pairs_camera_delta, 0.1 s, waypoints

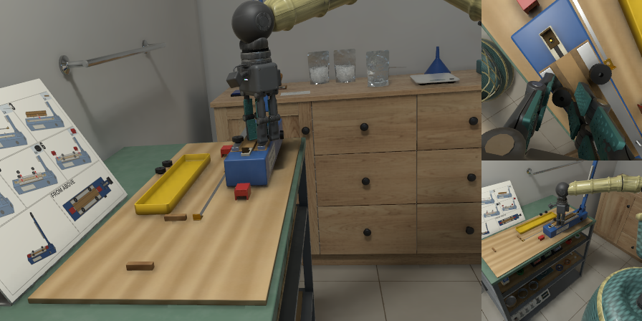R 47 -62 1103, 10 96 27, -50 -19 84, 31. Base. Camera 353, -10 -96 -28

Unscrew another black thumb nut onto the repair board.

position x=+0 y=+0 z=-1 rotation rx=+3.7 ry=+36.3 rz=+10.5 | base forward=+0 left=+0 turn_left=+0.0
